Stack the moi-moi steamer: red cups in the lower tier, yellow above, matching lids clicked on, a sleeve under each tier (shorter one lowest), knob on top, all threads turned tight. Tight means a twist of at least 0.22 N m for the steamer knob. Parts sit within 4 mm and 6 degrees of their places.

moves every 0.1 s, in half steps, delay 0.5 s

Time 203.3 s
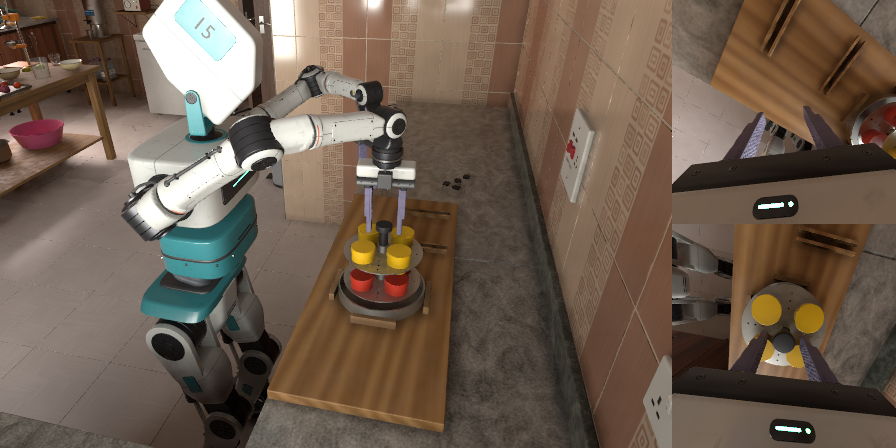C531 R528656496500600499598500482060e464584457 L525665580503600501546500411071e482605642

R473456429
R473468429
R476486434
R482504450
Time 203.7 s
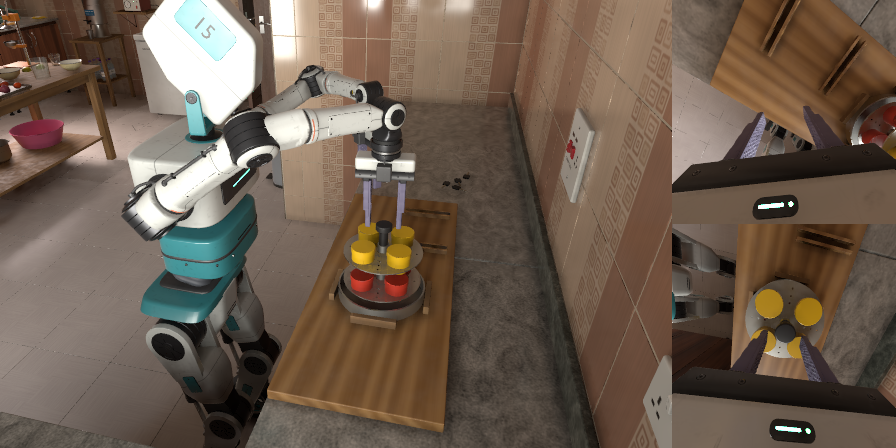C531 R526648491501600499598499482060e460580453 L525665580503600501546500411071e482605642

R488516469
R494518487
hold
hold
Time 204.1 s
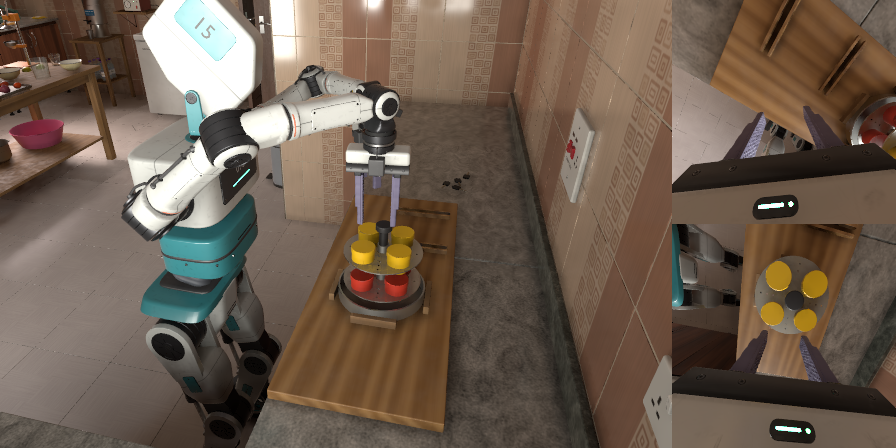C531 R521640477501600500598499482060e452577442 L525665580503600501546500411071e482605642

R500500500
hold
hold
hold
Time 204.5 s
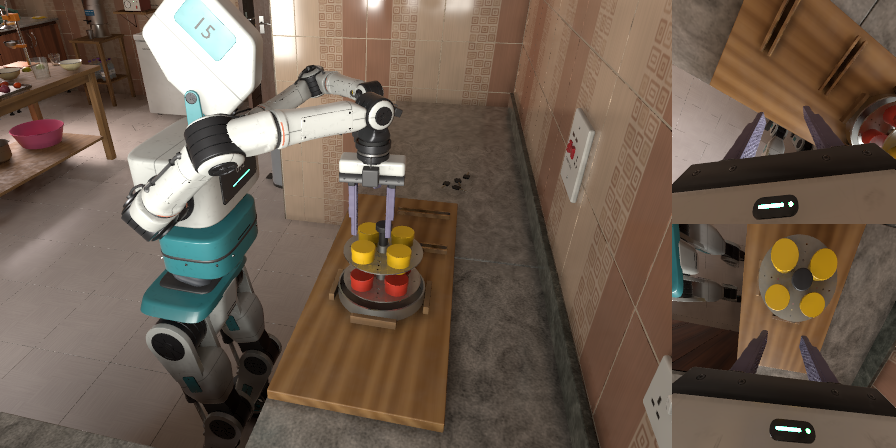C531 R518643471500600500598500482060e451578438 L525665580503600501546500411071e482605642

hold
hold
hold
hold
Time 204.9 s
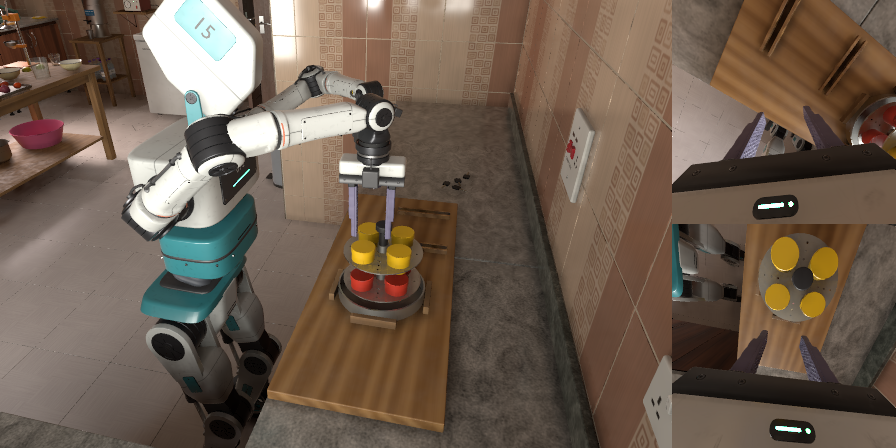C531 R518643471500600500598500482060e451578438 L525665580503600501546500411071e482605642

hold
hold
hold
hold
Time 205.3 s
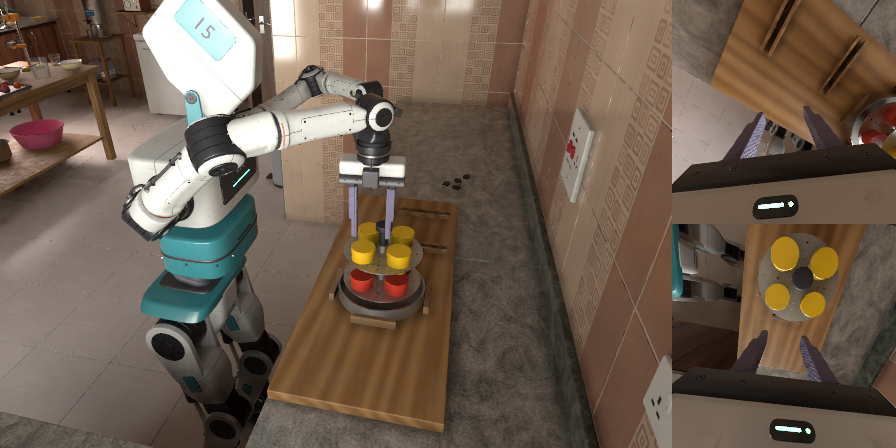C531 R518643471500600499598500482060e451578438 L525665580503600501546500411071e482605642

done
